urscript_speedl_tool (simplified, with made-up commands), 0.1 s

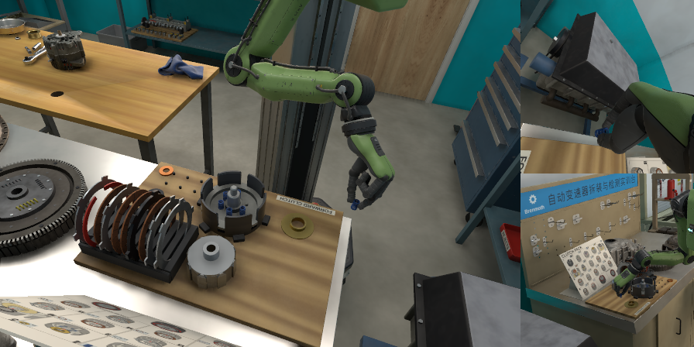R 236 479 472, -27 93 -27, 73 1 -68, 2, tips 15 34 124, 16 58 126, 6 45 63, -10 43 56. Base. Camera 617, 5 66 75, 100 -7 0

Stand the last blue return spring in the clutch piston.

speedl(in_tool([0.000, 0.000, 0.000, 0.00, 0.00, 0.00]), a=5)
rq_move(254)
set_thumb([0.000, 0.000, 0.000])
set_index([0.000, 0.000, 0.000])
set_middle([0.000, 0.000, 0.000])
set_ring([0.000, 0.000, 0.000])
set_base([-0.001, 0.000, -0.12])
